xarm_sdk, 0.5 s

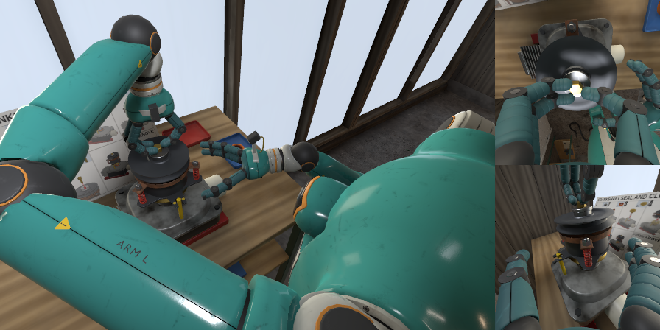R 423 37 228, 63 77 -10, 76 -64 -10, 126, tips 0 -82 142, 12 80 143, -12 80 143. L 500 102 281, -1 0 -100, -34 -94 0, 9, tips 0 13 129, 12 -15 130, -12 -11 131. Base. Camera 72 326 708, 44 -55 -71, -74 -67 7
right.set_servo_cartesian([423.3, 37.3, 227.8, -135.7, -81.9, 6.0])
right.set_gripper_position(850)
right.move_thumb(0.0, -82.0, 141.8)
right.move_index(11.5, 80.5, 142.7)
right.move_middle(-11.5, 80.5, 142.7)
left.set_servo_cartesian([499.7, 102.4, 281.0, -180.0, 0.4, -19.6])
left.set_gripper_position(62)
left.move_thumb(0.0, 13.4, 129.0)
left.move_index(11.5, -14.7, 130.4)
left.move_middle(-11.5, -11.3, 130.9)
base.move(0.0, 0.0, 0.0)

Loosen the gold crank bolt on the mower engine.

right.set_servo_cartesian([423.0, 37.7, 227.9, -135.9, -81.9, 6.2])
right.move_thumb(0.0, -81.2, 141.8)
right.move_index(11.5, 80.1, 143.1)
right.move_middle(-11.5, 80.1, 143.1)
left.set_servo_cartesian([498.9, 105.0, 280.5, -179.2, 0.3, 41.2])
left.set_gripper_position(0)
left.move_thumb(0.0, 6.4, 125.1)
left.move_index(11.5, -8.7, 127.7)
left.move_middle(-11.5, -5.0, 127.6)
base.move(0.0, -0.1, 0.0)
